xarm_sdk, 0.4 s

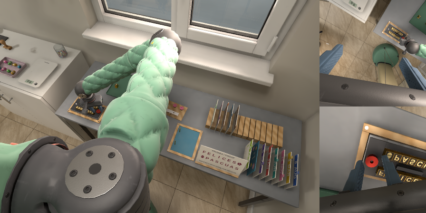R 593 115 807, 0 0 -100, -20 98 0, 35. L 678 425 1416, 0 0 -100, 0 -100 0, 110. Base. Camera 46 -337 1783, 51 7 -85, 7 -100 -4
right.set_servo_cartesian([593.4, 114.7, 807.4, -179.8, 0.3, -168.5])
right.set_gripper_position(273)
left.set_servo_cartesian([677.9, 425.4, 1415.6, 180.0, 0.1, 0.0])
left.set_gripper_position(850)
base.move(0.0, 0.0, 0.0)

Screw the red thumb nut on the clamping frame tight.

right.set_servo_cartesian([593.2, 114.6, 805.1, -179.7, 0.0, -124.6])
left.set_servo_cartesian([678.1, 425.5, 1415.4, 180.0, 0.1, 0.0])
base.move(0.1, 0.0, 0.0)
